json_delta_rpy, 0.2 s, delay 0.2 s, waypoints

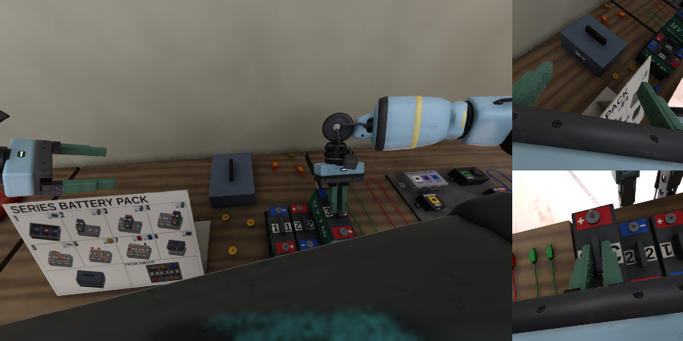R 296 -280 203, -65 9 -76, 13 99 1, 12. L 447 258 334, 36 -74 -57, -90 -43 0, 110. Base. Camera 123 -18 614, 64 -14 -75, -22 -98 0

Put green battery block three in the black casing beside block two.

{"right": {"position": {"x": 1.8, "y": 0.1, "z": -15.2}, "rotation": {"roll": 0.1, "pitch": -1.2, "yaw": -0.2}, "grip": 0.00}, "left": {"position": {"x": -1.1, "y": 0.8, "z": 0.8}, "rotation": {"roll": 0.0, "pitch": -0.1, "yaw": 0.0}}, "base": {"forward": -0.6, "left": -0.4, "turn_left": 0.0}}
